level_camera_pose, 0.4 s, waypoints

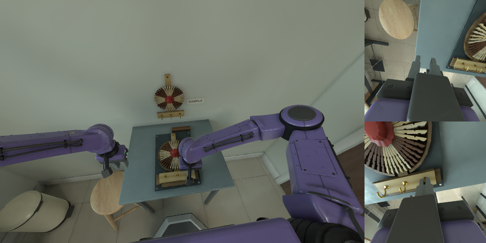R 35 604 227, 1 100 0, 100 -1 9, 4. L -269 529 229, 0 100 1, 99 0 13, 27. Base. Camera 1460, 0 73 68, 100 0 0
R509651307501600500600499509004 L433632307500600501599500513027 B500500500

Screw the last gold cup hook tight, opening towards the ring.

R509651307500600500600500507023
